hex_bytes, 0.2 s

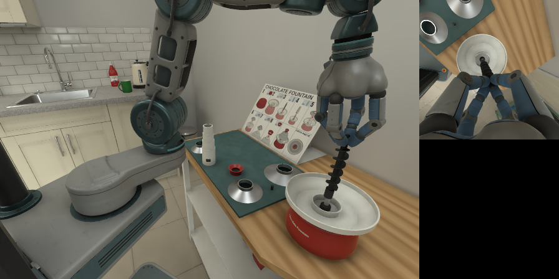R 282 182 370, 17 98 -5, 57 -14 -81, 6, tips 0 -11 156, 17 0 157, 0 14 157, -9 0 156. Base. Camera 468, -1 44 90, 100 3 0

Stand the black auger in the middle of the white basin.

8057F280D7D782E802FFF8008008008008008008008007F3800800801800800800
